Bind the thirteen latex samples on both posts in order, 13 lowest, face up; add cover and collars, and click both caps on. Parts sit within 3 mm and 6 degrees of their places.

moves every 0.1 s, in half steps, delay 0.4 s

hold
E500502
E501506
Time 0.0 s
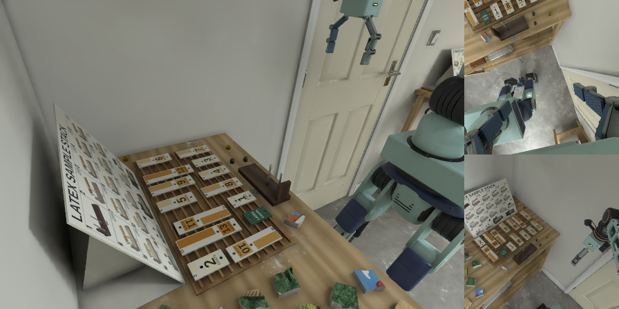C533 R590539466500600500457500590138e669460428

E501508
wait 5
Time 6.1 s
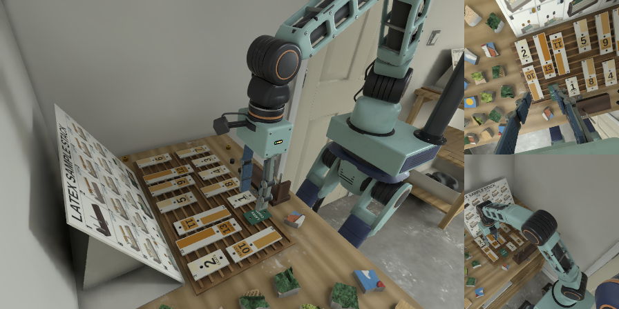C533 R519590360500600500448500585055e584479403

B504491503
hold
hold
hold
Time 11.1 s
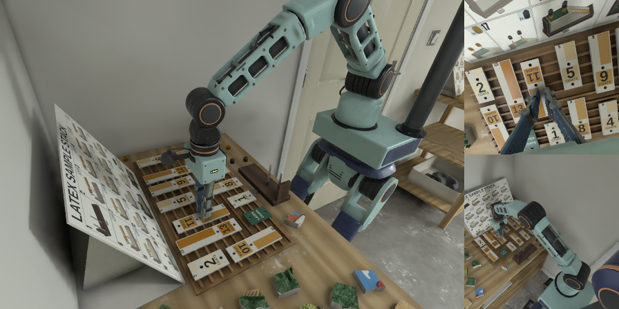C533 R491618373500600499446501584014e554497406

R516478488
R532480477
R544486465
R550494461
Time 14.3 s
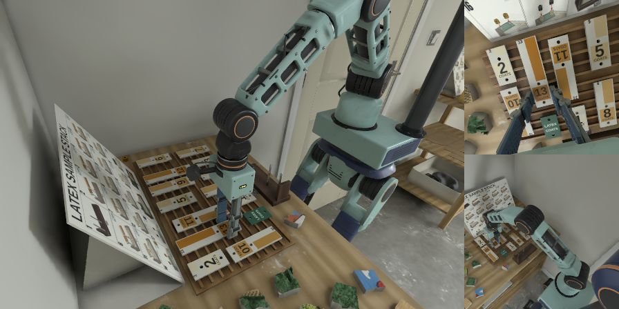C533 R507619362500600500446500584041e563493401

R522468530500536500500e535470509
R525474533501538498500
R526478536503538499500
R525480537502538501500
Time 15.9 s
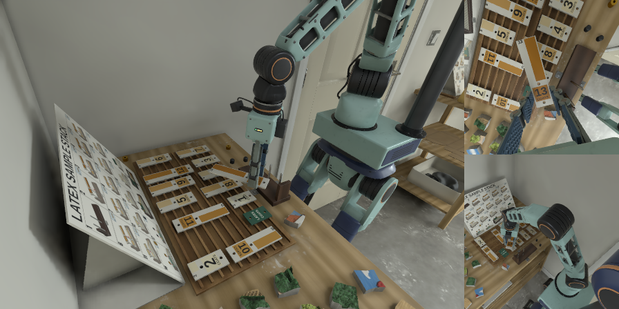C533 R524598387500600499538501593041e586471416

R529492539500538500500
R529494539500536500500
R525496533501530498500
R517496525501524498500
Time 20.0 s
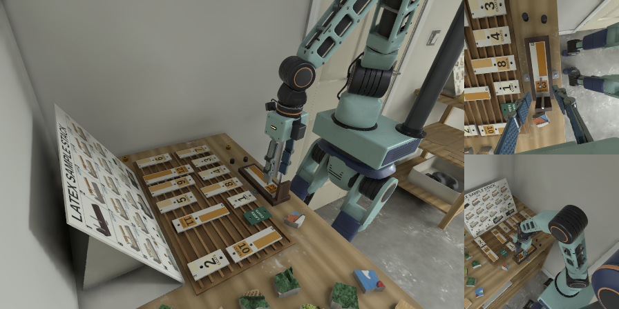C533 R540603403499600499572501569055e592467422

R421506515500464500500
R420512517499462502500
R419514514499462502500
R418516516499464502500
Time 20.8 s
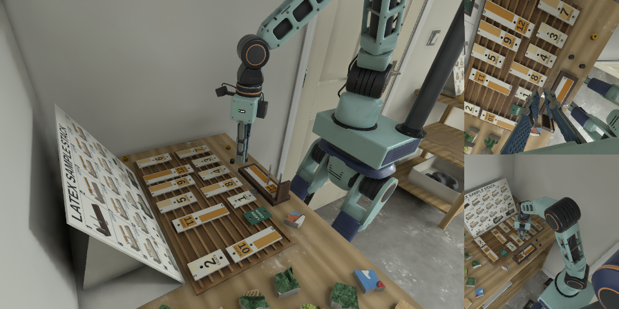C533 R514597407500600500529500596014e579470422

R421518515499464502500
R421518515499464502500
R423518516499462502500
R423520516499464502500
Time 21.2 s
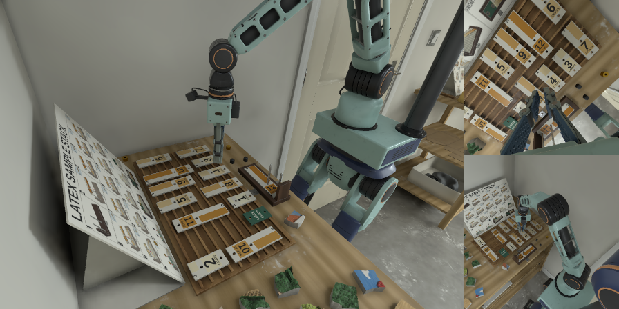C533 R495601411501600501499499600014e566477420

R425520515499466502500
R435524513499468502500
R450528508499474502500
R469528506499480502500
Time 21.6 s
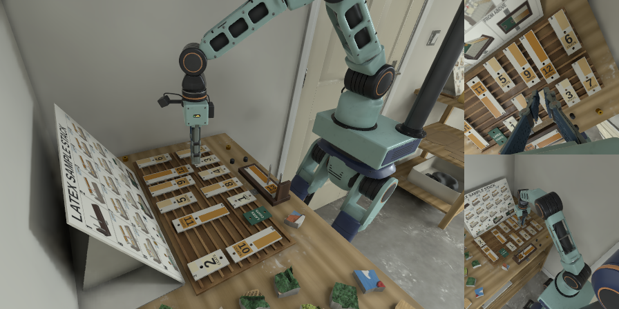C533 R480605413501600500474500597014e552487422

R486526502501486503500
R495514502501492503500
hold
R500500500
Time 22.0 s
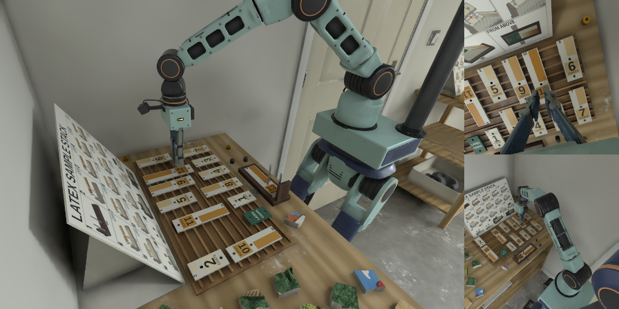C533 R465611416501600500451501587014e541497425

hold
R501502498
R500512496
R500520496
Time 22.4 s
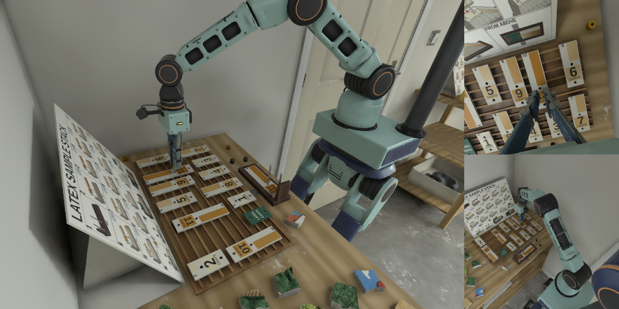C533 R464613416500600500446500584014e539499426

R499522497
R500516500
R500510500
R499506502
R495504506
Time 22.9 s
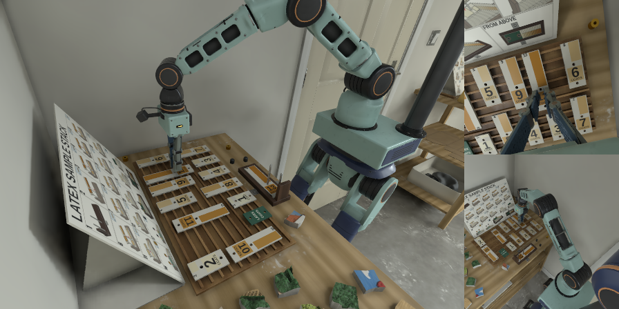C533 R464616416500600500446500584014e539500425

R492504514
R490504517
R489504519
R489504519e495508502
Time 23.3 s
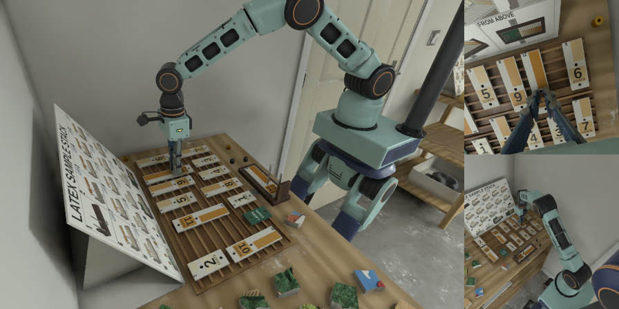C533 R464618416500600500446500584014e538502425

R490504517
R493504510
R495502506500500500540
R498494504500500500540
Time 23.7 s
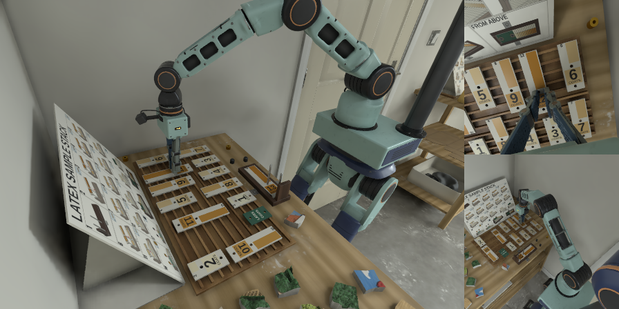C533 R462618418500600500447500584014e537502427

R502484501502500501540
R513476499501500503534
R525476498
R526484501500500500500
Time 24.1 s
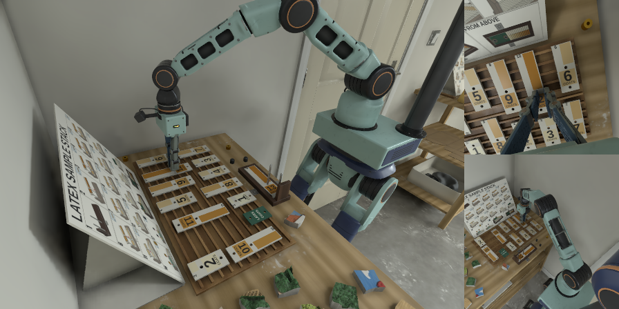C533 R461618420500600500446500584014e536504427

R522492501
R511498500
hold
R500500500
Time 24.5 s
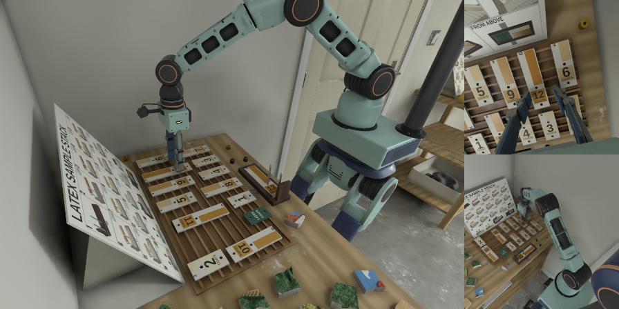C533 R463615421500600500447500585053e539499427

hold
hold
R501512498
R500524496
R501528498
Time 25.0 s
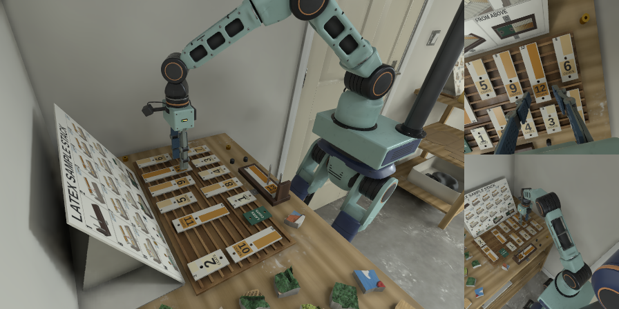C533 R466613421500600500447500584055e541496427

R500520500
R500512500
hold
hold
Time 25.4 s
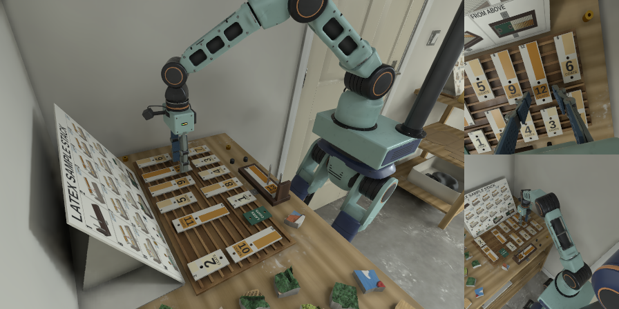C533 R466616420500600500446500584055e540498427

R500500500500500500477
hold
hold
hold
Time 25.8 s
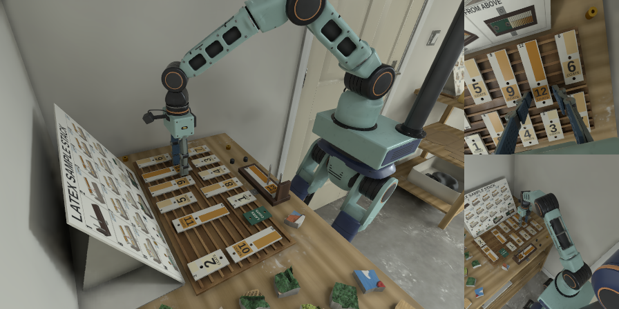C533 R466619420500600500447500584055e539499426

hold
hold
hold
hold
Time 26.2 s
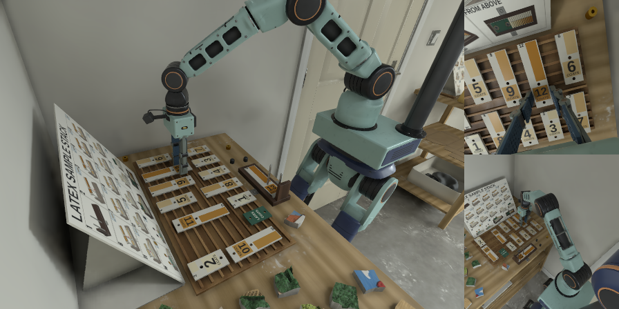C533 R466619420500600500447500584041e539499426

R507478499500506500500
R515458496500514500500
R530452492500524500500
R544462489500534500500
R556470488500538500500
R561476486501538498500
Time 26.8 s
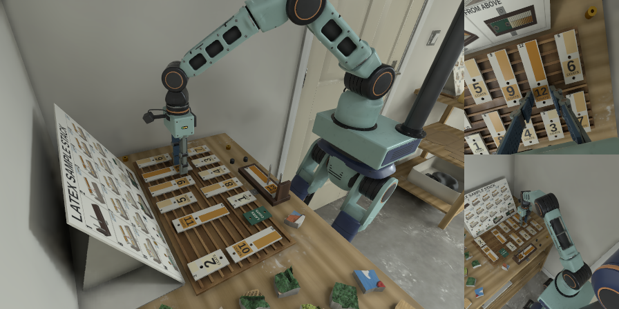C533 R467618421500600500447500585041e540498426

R564480485501538498500
R564480485499540497500
R563480487499540497500
R561482486501538498500
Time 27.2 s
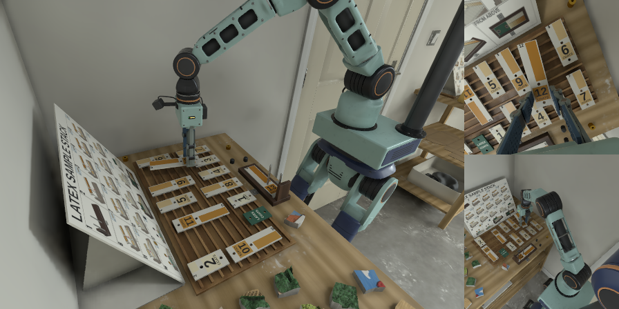C533 R474609419499600500465500594041e549489424

R562482484501538498500
R564480485500538500500
R563480487500538500500e554474491
R564482485501538498500
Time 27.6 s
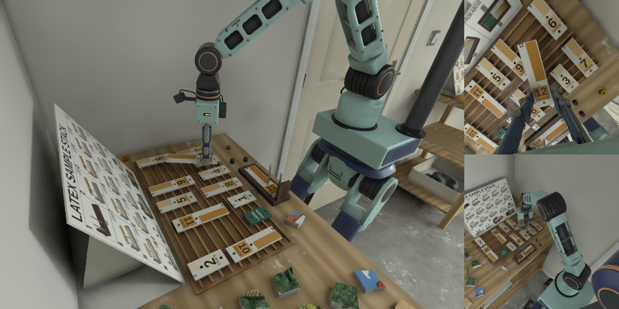C533 R488604416499600500494500600041e560481422

R562482484501536498500
R561482486501538498500
R563482487501540498500
R564484485501538498500
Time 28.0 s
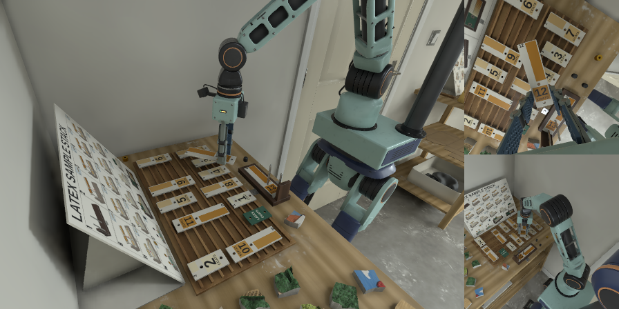C533 R503600413499600500527500596041e572474421

R564488485500538500500
R564490485498538499500
R562492484499538497500
R559492485501536498500
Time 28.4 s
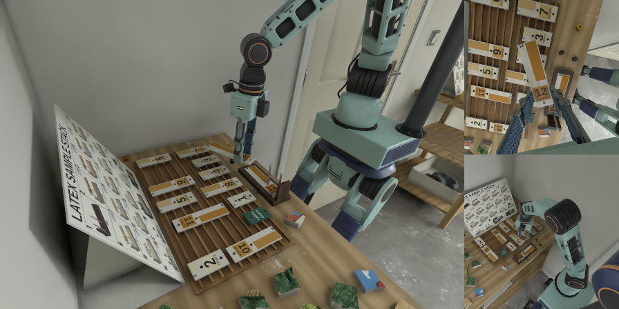C533 R517596409499600501553500585041e583469422

R547494488501528498500
R534496493501520498500
R517500497
R505500498500502500500
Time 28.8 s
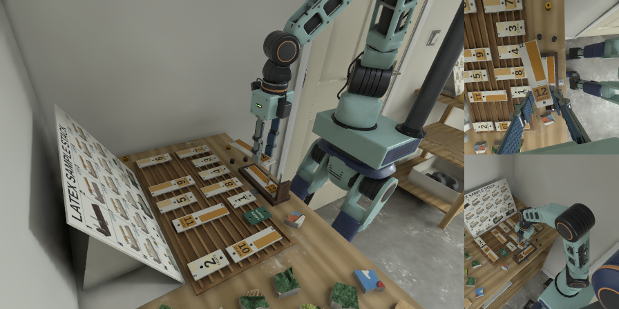C533 R531593406499600500575500566041e593465427

hold
hold
hold
R503514493
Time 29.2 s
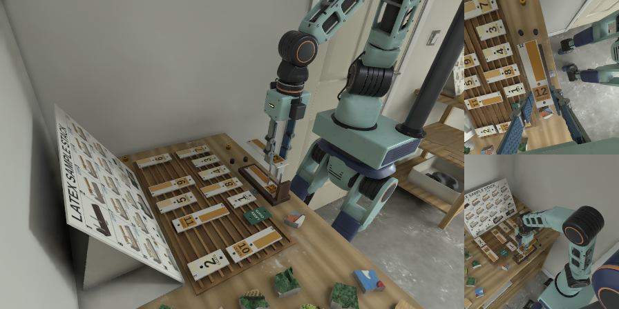C533 R538592405500600501584500554041e598463430

R508526486
R507528490
R503522497
R500518500
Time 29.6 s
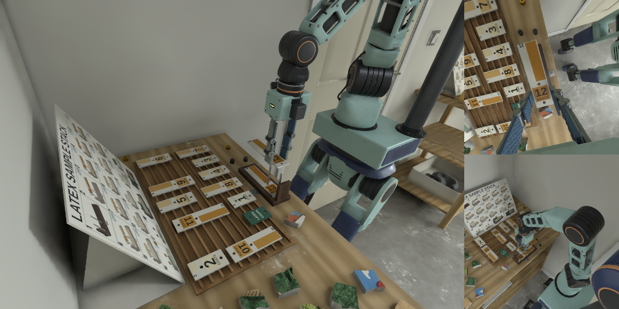C533 R538593405500600501584500554041e598463430

R500522500
R500532500
R500542500
R500546500
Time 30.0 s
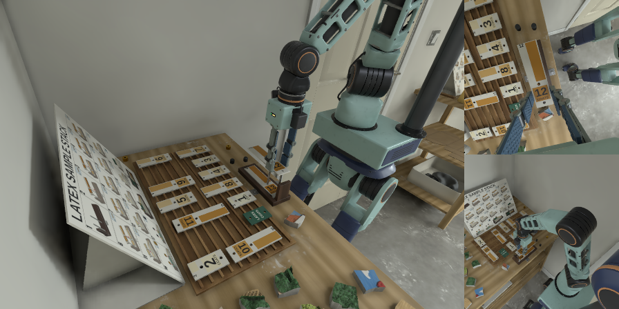C533 R540598403500600501584500554041e596465425

R500548500
R500548500
R500544500
R500530500
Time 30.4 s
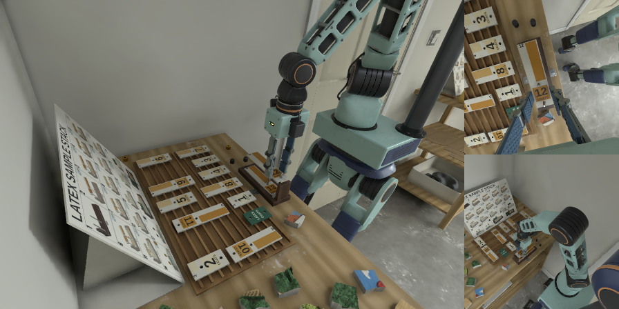C533 R540605403500600501584500554041e593467420

R500516500
hold
hold
R500500500500502500514
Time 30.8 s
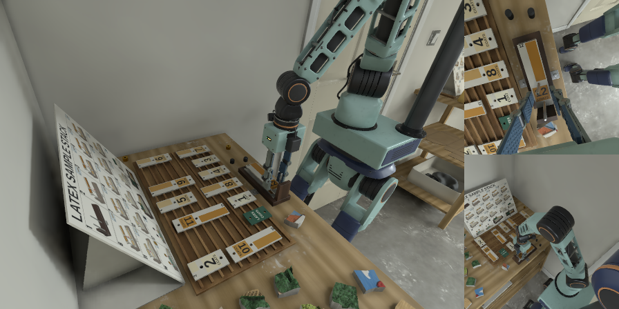C533 R540615403500600501584499554041e587472413

hold
R500500500500500500500
hold
hold
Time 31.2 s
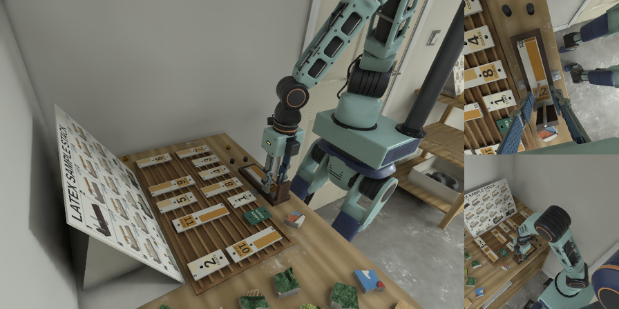C533 R540617403500600501584500554041e586473413

hold
R500480500500494500500
R500458500500488500500
R500440500500478500500
R500432500500470500500
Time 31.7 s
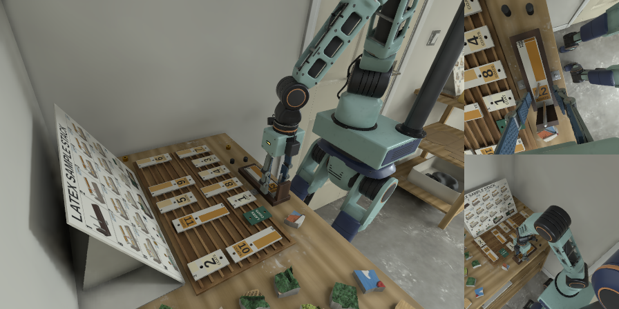C533 R540617403500600501585500553055e586473413

R498428499500464500500
R493432497500464500500
R472452483501464498500
R451474467503464499500
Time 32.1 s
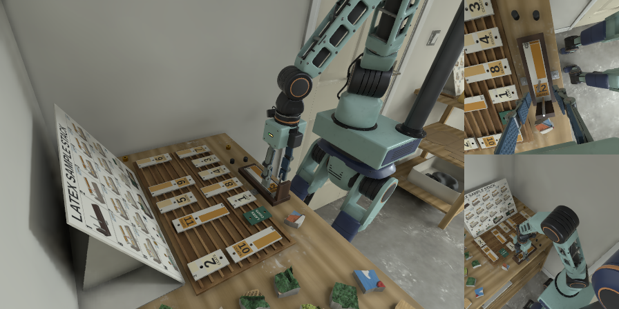C533 R540609403500600501579500561055e590469418

R439498460503464499500
R437508461500464500500e462528448
R439514464500466500500
R440516462499464502500
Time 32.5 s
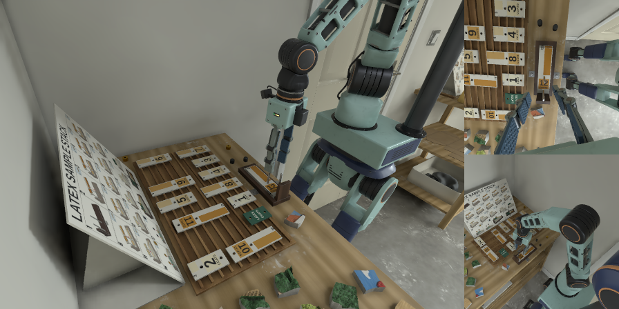C533 R537595401500600500560501580055e594464428

R438518461499464502500
R438518461497464501500
R440518462497466501500
R440516462499466502500
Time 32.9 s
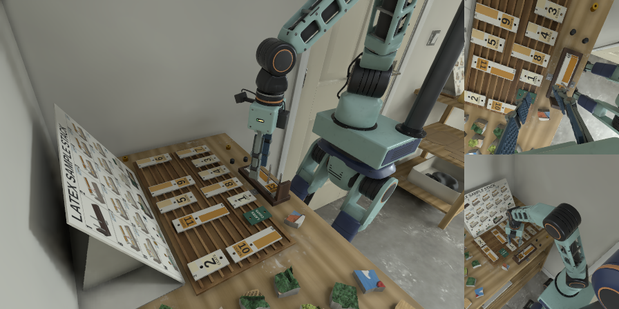C533 R526596394500600501540499592055e586470417

R440516462499464502500
R438518461499464502500
R440518462500464500500
R440518462498464499500
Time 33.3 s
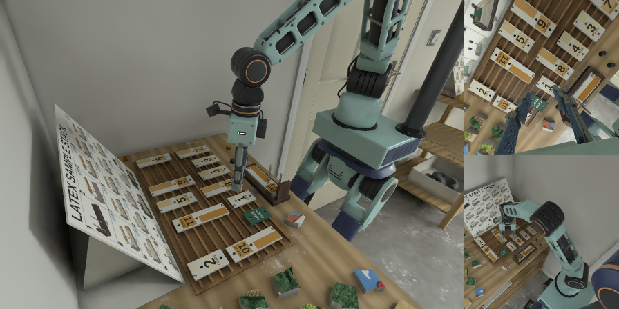C533 R511600384500600500510499599055e576478411

R440518462497464501500
R440520462499466502500
R449524466499470502500
R459528475499472502500
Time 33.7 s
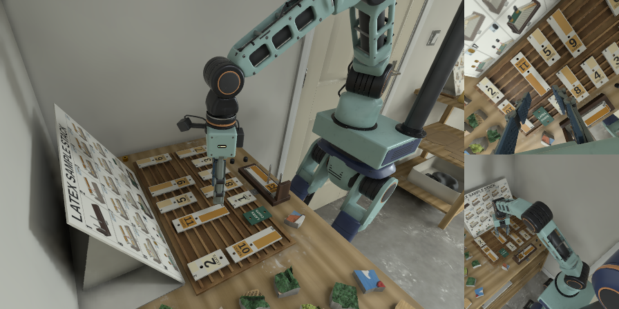C533 R498604376501600501483499598055e565487406

R475528487497478501500
R488526492497484501500
R495514496
hold
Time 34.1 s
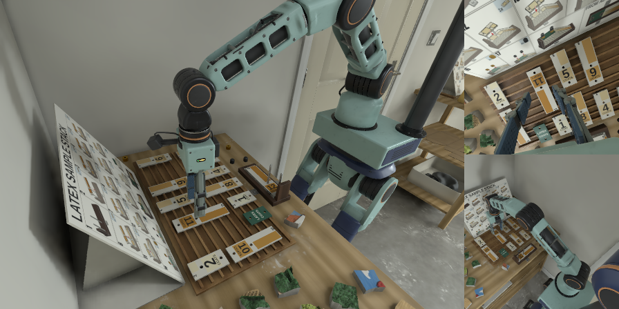C533 R485608368501600501458499591055e554499403

hold
hold
R500512500
R501524498
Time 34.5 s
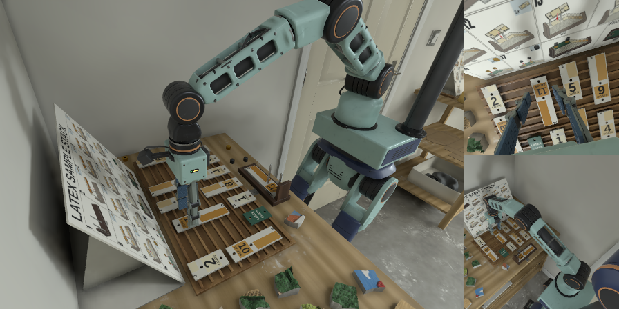C533 R482613365501600500447500585055e550504403

R501526498
R500518500
R500510500
R500506500
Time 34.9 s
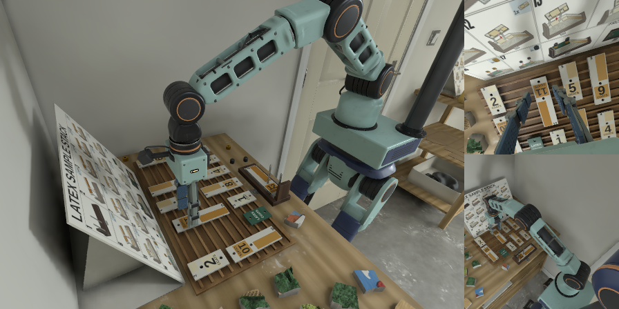C533 R482614365500600500448500585055e550504403

hold
R500500500500500500477
hold
hold
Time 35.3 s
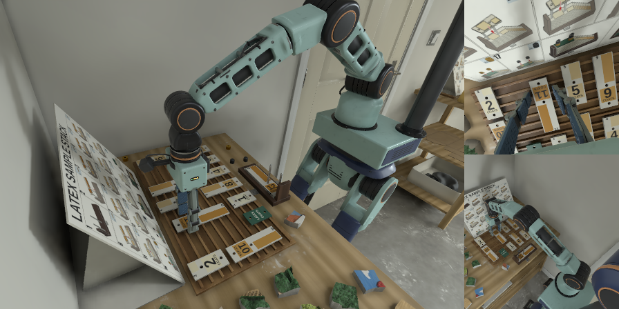C533 R482618365500600500448500585055e549506402

hold
hold
hold
hold
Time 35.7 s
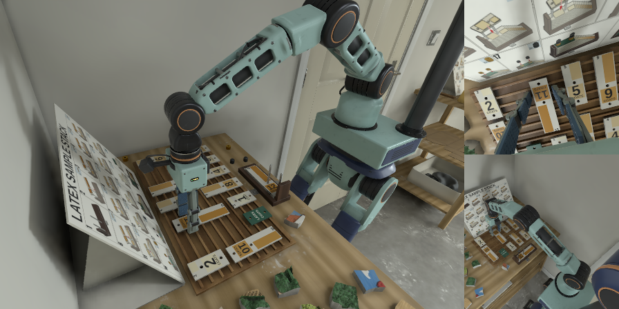C533 R482619365500600500448500585048e549506402

hold
R503480503500494500500
R510462507500486500500
R520454513500476500500
R532462521500468500500
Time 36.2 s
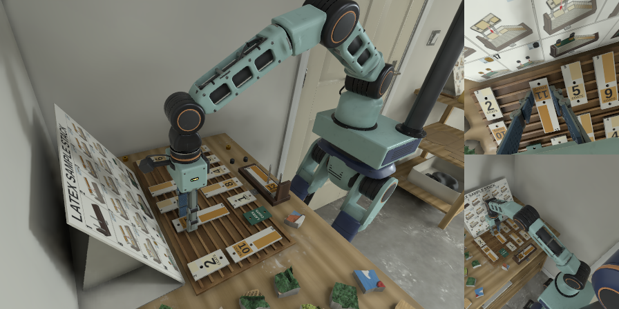C533 R482619365500600500448500585041e549506402

R540472524501462498500e529454518
R542478528503460499500e529456518
R544482529503462499500
R544484529501464498500
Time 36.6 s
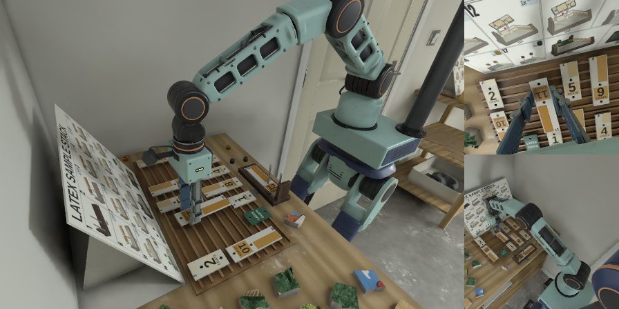C533 R484612367500600500439500579041e552500404

R546484529501462498500
R546484529501462498500
R544484529501462498500
R544484529501462498500
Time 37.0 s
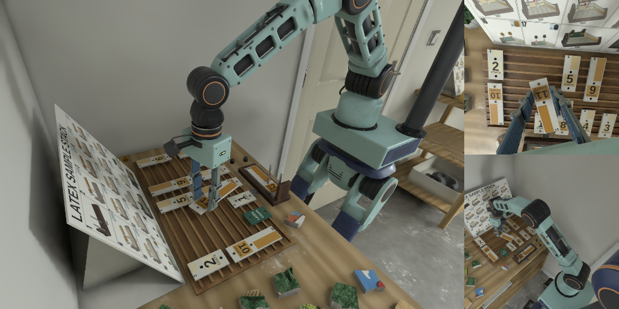C533 R493607373500600500419500559041e558490409

R544484529501462498500
R546484529500462500500
R544484529500462500500
R544484529501462498500
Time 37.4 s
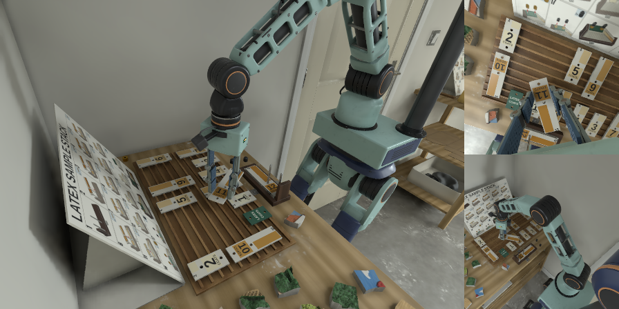C533 R503603379500600500406500533041e563481416

R546482529501462498500
R546482529501462498500
R544484529501462498500
R544486529501462498500
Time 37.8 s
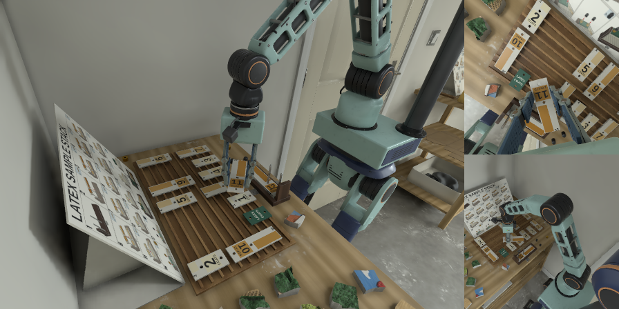C533 R511600385500600500400500508041e569474423

R544486529501464498500
R544484529500464500500
R536486523502470501500
R528490517503478499500
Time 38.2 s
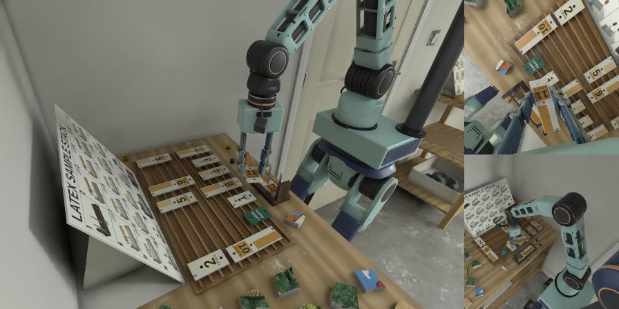C533 R522596392501600500403500475041e576468431

R514496508501488498500
hold
R500500500
hold
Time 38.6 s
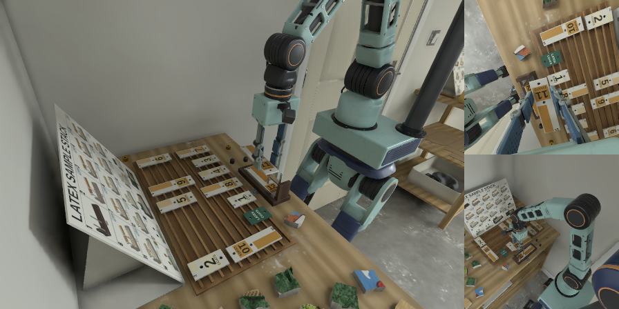C533 R530593397500600500412500453041e583464438

hold
R519508511
R536514523
R535516520
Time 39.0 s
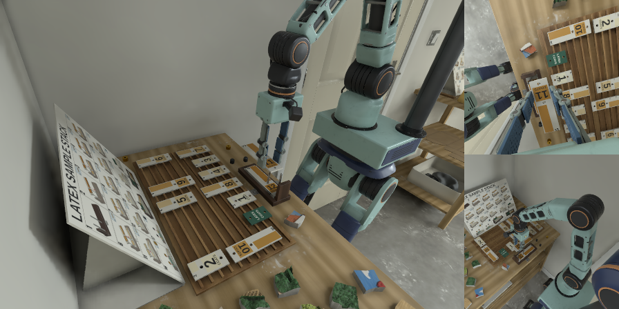C533 R533592399501600500416501446041e584463439

R521516512
R506518505
R501520503
R500520500
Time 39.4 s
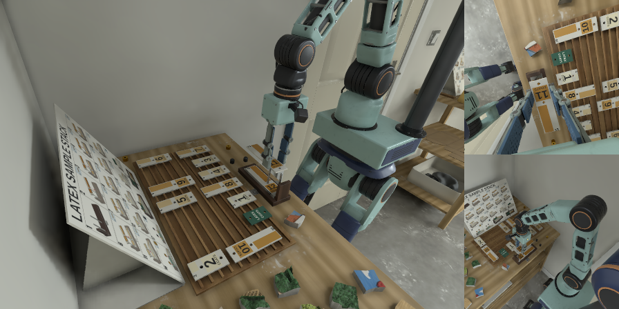C533 R538594402500600500416500446041e586463440

R500522500
R500530500
R500540500
R500544500
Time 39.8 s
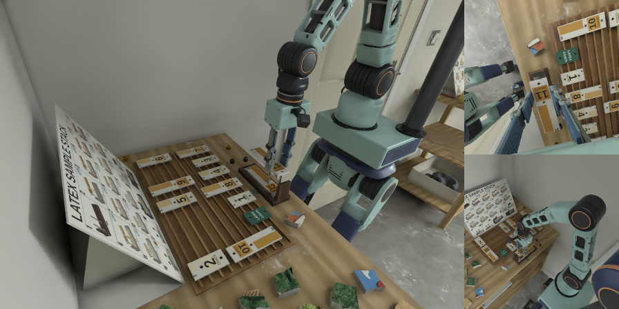C533 R539599403501600500416501446041e586463439

R500544500
R500544500
R500542500
R500530500
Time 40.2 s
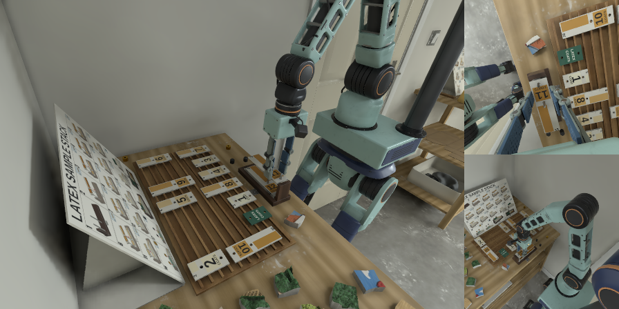C533 R539606403501600500416501446041e581465436

R500516500
R500506500
hold
hold
